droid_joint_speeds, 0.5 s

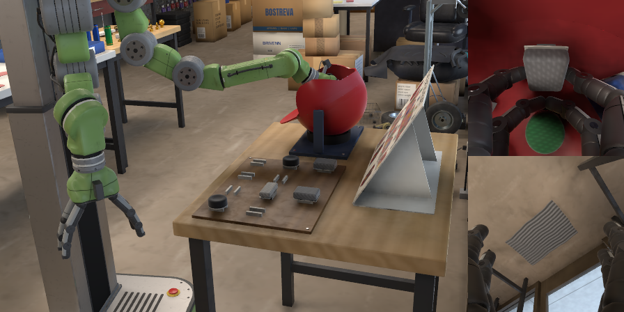R joints 63 -19 71 61 120 148 18, 260 -550 95, 0 0 -100, 78 63 0, 126, tips 18 -74 147, 18 74 147, -18 74 147, -18 -74 147. L joints 7 5 42 53 -1 -57 157, 734 336 110, 74 31 -59, 62 -67 41, 39, tips 19 27 147, 18 -28 147, -18 -6 141, -18 6 141. Torso joints 678. Base. Camera 730 -1446 629, -20 91 -36, 98 19 -6

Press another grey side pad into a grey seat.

[0.00, 0.00, 0.00, 0.00, 0.00, 0.00, 0.00, 0.00, 0.000, 0.000, 0.000, 0.000, 0.000, 0.000, 0.000, 0.000, 0.000, 0.000, 0.000, 0.000, -0.02, -0.17, 0.12, 0.14, 0.03, -0.10, 0.00, 0.56, 0.000, 0.018, 0.001, 0.000, -0.020, -0.003, 0.000, -0.041, 0.009, 0.000, 0.041, 0.009, 0.000, 0.000, 0.000, 0.000]
